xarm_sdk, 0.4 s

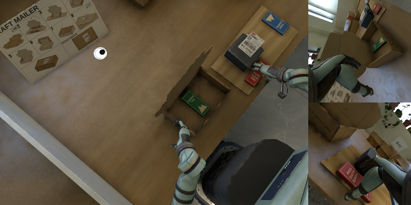R 326 -373 41, 11 0 -99, 99 1 11, 74, tips 12 -4 105, 18 83 105, 4 83 105. L 439 89 176, 40 17 -90, -47 88 -5, 66, tips 12 -1 105, 18 -79 105, 3 -79 105. Base. Camera 413 255 1422, 13 -17 -98, -77 -64 0
right.set_servo_cartesian([325.5, -372.8, 40.8, 173.7, 0.2, 90.6])
right.set_gripper_position(785)
right.move_thumb(12.2, -4.1, 104.5)
right.move_index(17.6, 82.8, 105.4)
right.move_middle(3.8, 83.0, 105.0)
left.set_servo_cartesian([439.0, 89.2, 175.9, -177.0, 25.3, -150.5])
left.set_gripper_position(692)
left.move_thumb(12.2, -0.5, 104.6)
left.move_index(18.3, -78.8, 105.4)
left.move_middle(3.2, -78.7, 105.4)
base.move(0.0, 0.0, 0.0)

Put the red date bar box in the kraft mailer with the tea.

right.set_servo_cartesian([327.0, -372.8, 23.1, 173.7, 0.2, 90.6])
right.move_thumb(12.3, -4.1, 104.6)
right.move_middle(3.8, 83.2, 105.0)
left.set_servo_cartesian([438.6, 89.2, 176.2, -177.0, 25.4, -150.5])
left.set_gripper_position(696)
left.move_thumb(12.2, -0.3, 104.5)
left.move_index(18.2, -79.0, 105.4)
left.move_middle(3.3, -79.0, 105.4)
base.move(0.1, 0.0, 0.0)
